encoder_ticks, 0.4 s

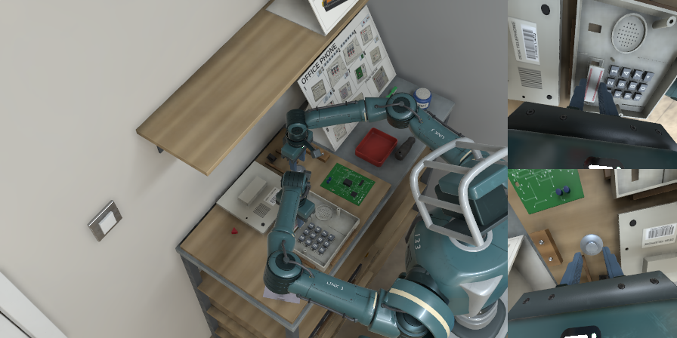R joints 98 15 -110 55 107 -80 37, 600 -130 71, 0 0 -100, 1 100 0, 38. L joints 99 18 -106 85 -80 78 -28, 487 48 66, -1 0 -100, -100 6 1, 23. Torso joints 367. Base. Camera -26 770 1639, 38 -42 -82, -81 -59 -8
3160,2219,794,2671,3264,1138,2471,38,3173,2255,845,3020,1140,2937,1725,23,367,0,0,2048

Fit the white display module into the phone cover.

3160,2219,794,2670,3264,1139,2471,38,3163,2247,840,3019,1133,2927,1758,17,367,0,0,2048
